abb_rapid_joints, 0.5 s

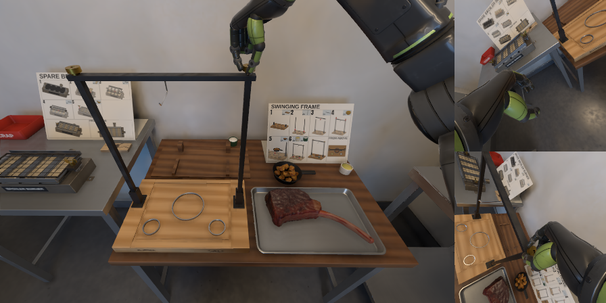R joints 109 18 -65 67 87 -89 12, 552 -37 1302, 1 -1 -100, 77 64 0, 6, tips 17 31 123, 16 61 124, 7 44 70, -10 42 61, -21 41 56. L joints 90 138 -89 114 104 -57 -23, 179 580 1024, -1 -2 -100, -100 -9 2, 42, tips 15 -18 124, 24 -75 125, 7 -76 125, -10 -40 66, -22 -39 60. Torso joints 458. Base. Head 0 41. Camera 105 5 1436, 76 0 -65, 0 -100 0
T_ROB_R: MoveAbsJ [109.2,18.3,-64.7,67.1,86.9,-89.3,12.1], vmax, fine, tool0;
T_ROB_R: g_MoveTo 6.2;
T_ROB_R: Set_thumb [17.1,31.3,122.6];
T_ROB_R: Set_index [16.5,60.9,123.5];
T_ROB_R: Set_middle [6.5,44.1,69.7];
T_ROB_R: Set_ring [-9.9,42.2,61.4];
T_ROB_R: Set_little [-21.4,40.9,56.2];
T_ROB_L: MoveAbsJ [89.9,137.9,-88.8,113.7,104.3,-57.3,-22.7], vmax, fine, tool0;
T_ROB_L: g_MoveTo 42.1;
T_ROB_L: Set_thumb [15.2,-18.3,124.4];
T_ROB_L: Set_index [23.9,-75.2,125.4];
T_ROB_L: Set_middle [6.6,-75.6,125.2];
T_ROB_L: Set_ring [-10.1,-40.5,66.0];
T_ROB_L: Set_little [-21.6,-38.9,59.7];
Set_torso [457.9];
Set_base [0.0,0.0,0.0];
Set_head [-0.1,40.6];

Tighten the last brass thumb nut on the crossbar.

T_ROB_R: MoveAbsJ [109.4,18.3,-64.7,66.9,86.7,-89.4,12.1], vmax, fine, tool0;
T_ROB_R: g_MoveTo 11.7;
T_ROB_R: Set_thumb [-3.1,28.7,124.0];
T_ROB_R: Set_index [31.9,63.1,125.1];
T_ROB_R: Set_middle [6.5,44.1,69.3];
T_ROB_R: Set_little [-21.8,40.9,55.9];
T_ROB_L: MoveAbsJ [90.0,137.9,-88.9,113.5,104.4,-57.3,-22.9], vmax, fine, tool0;
T_ROB_L: g_MoveTo 42.5;
T_ROB_L: Set_thumb [15.0,-18.4,124.4];
T_ROB_L: Set_index [24.2,-74.9,125.3];
T_ROB_L: Set_middle [6.4,-76.4,125.1];
T_ROB_L: Set_ring [-10.2,-40.1,65.6];
T_ROB_L: Set_little [-21.0,-38.9,59.1];
Set_base [0.0,-0.1,0.0];
